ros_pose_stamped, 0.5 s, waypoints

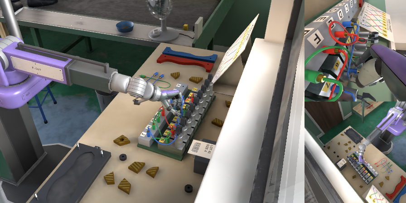R 843 113 90, 70 -13 -70, 22 98 3, 0, tips 15 36 122, 18 59 122, 7 33 70, -8 29 64, -17 31 57. Base. Camera 1186 -884 962, -34 72 -61, 92 40 -4
pose: {position: {x: 0.8433, y: 0.1127, z: 0.0901}, orientation: {x: 0.107, y: 0.916, z: -0.028, w: 0.386}}
gripper: {position: 0.0000}
thumb: {thumb_x: 0.0149, thumb_y: 0.0357, thumb_z: 0.1218}
index: {index_x: 0.0178, index_y: 0.0588, index_z: 0.1218}
middle: {middle_x: 0.0067, middle_y: 0.0328, middle_z: 0.0702}
ring: {ring_x: -0.0078, ring_y: 0.0289, ring_z: 0.0639}
little: {little_x: -0.0174, little_y: 0.0310, little_z: 0.0568}
base: {forward: 0.0000, left: 0.0000, turn_left: 0.000}

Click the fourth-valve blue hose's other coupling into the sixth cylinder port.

pose: {position: {x: 0.8442, y: 0.1126, z: 0.0848}, orientation: {x: 0.107, y: 0.916, z: -0.028, w: 0.386}}
thumb: {thumb_x: 0.0159, thumb_y: 0.0437, thumb_z: 0.1198}
index: {index_x: 0.0178, index_y: 0.0509, index_z: 0.1198}
middle: {middle_x: 0.0067, middle_y: 0.0328, middle_z: 0.0724}
ring: {ring_x: -0.0088, ring_y: 0.0298, ring_z: 0.0639}
little: {little_x: -0.0164, little_y: 0.0310, little_z: 0.0587}
base: {forward: -0.0001, left: 0.0002, turn_left: 0.000}
